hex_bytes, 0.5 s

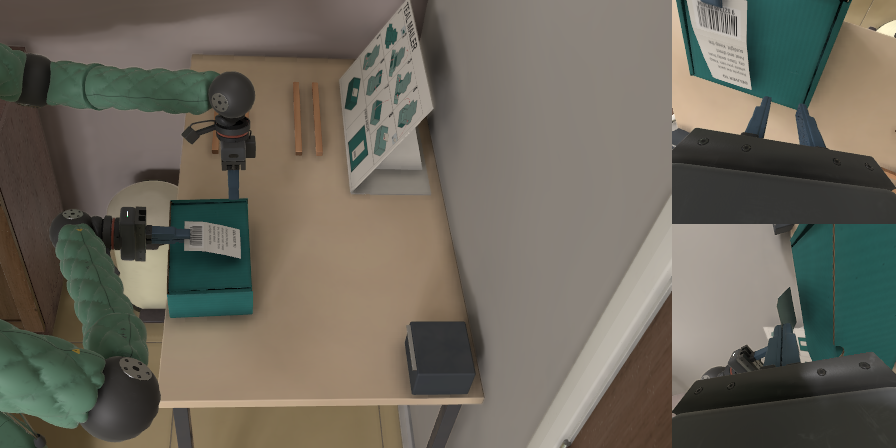R -201 1193 1023, 99 9 11, -9 100 -1, 0. L -115 1172 1142, 2 97 -24, -12 24 96, 36. Camera 2097, 6 74 67, 100 -8 0

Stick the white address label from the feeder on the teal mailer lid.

7FB93C7E07587E77FDFFF83C4E690F65B7F9813ACA
